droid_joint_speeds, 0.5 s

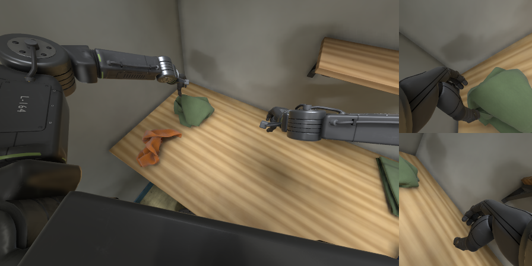R joints 117 54 -130 133 37 -66 101, 487 -196 222, 17 -2 -98, 98 -8 17, 36, tips 13 15 104, 18 64 105, 3 64 105, -11 64 102, -23 65 92. L joints 105 37 -124 86 63 -39 66, 657 194 199, 9 -1 -100, -99 6 -9, 55, tips 12 -5 104, 18 -73 105, 4 -73 105, -10 -73 102, -24 -76 92. Torso joints 765. Base. Head 10 55. Camera 125 12 624, 56 10 -82, 18 -98 0

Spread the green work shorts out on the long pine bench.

[0.00, 0.00, 0.00, 0.00, 0.00, 0.00, 0.00, 0.55, 0.000, 0.000, 0.000, 0.000, 0.000, 0.000, 0.000, 0.000, 0.000, 0.000, 0.000, 0.000, 0.000, 0.000, 0.000, -0.25, -0.18, 0.11, -0.53, 0.15, -0.21, 0.13, 0.32, 0.000, 0.000, 0.000, 0.000, 0.000, 0.000, 0.000, 0.000, 0.000, 0.000, 0.000, 0.000, 0.000, 0.000, 0.000, 0.000, 0.000, 0.000, 0.000, 0.00, 0.00]
